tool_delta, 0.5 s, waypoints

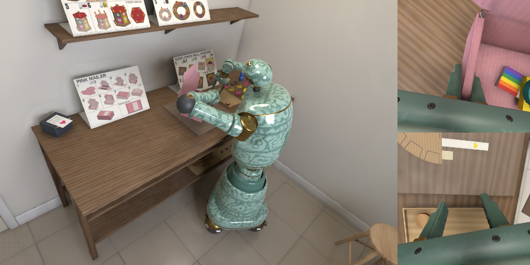R 259 914 1630, -26 96 -8, -84 -18 52, 56. L 70 885 1228, -50 84 21, 39 0 92, 9. Base. Camera 1819, 9 64 77, 99 -13 0

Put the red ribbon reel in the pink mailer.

R446422505531487503496 L500499500500499500491 B500500500
